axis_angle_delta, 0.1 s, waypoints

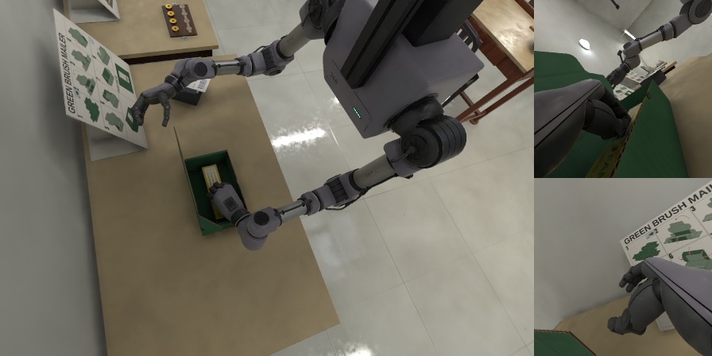R 574 -251 956, 37 88 -31, 93 -34 14, 58, tips 15 10 124, 24 83 125, 5 83 125, -14 84 121, -36 84 109. L 445 2 838, 14 -64 -76, -16 74 -65, 0, tips 15 -48 121, 21 -54 126, 5 -50 125, -11 -51 122, -29 -52 109. Base. Camera 571 309 1718, -31 -29 -91, -89 43 17

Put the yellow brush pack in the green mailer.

right position: 0.0 0.0 0.0; rotation: -0.69 -0.65 0.32 0.5; gripper: 5.7; thumb: 0.0 0.0 0.0; index: 0.0 0.0 0.0; middle: 0.0 0.0 0.0; ring: 0.0 0.0 0.0; little: 0.0 -0.1 0.0
left position: -0.1 -0.1 -0.3; rotation: 0.26 0.93 -0.27 0.5; gripper: 0.0; thumb: 0.5 -2.5 -1.5; index: -0.2 2.1 -1.1; middle: 0.0 0.9 -0.6; ring: 0.0 -0.1 0.0; little: 0.0 -0.1 0.0
base: 0.1 0.0 0.0
